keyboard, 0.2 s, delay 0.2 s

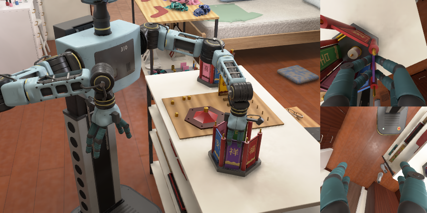R -167 665 902, 0 100 0, 68 0 74, 112, tips 19 -66 131, 19 66 131, -19 66 131, -19 -66 131. L 274 831 1113, -1 100 0, -32 0 -95, 0, tips 19 8 130, 19 -8 131, -19 -7 131, -19 8 130. Base. Camera 979, -1 51 86, 100 1 0

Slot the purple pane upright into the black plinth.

L> r1
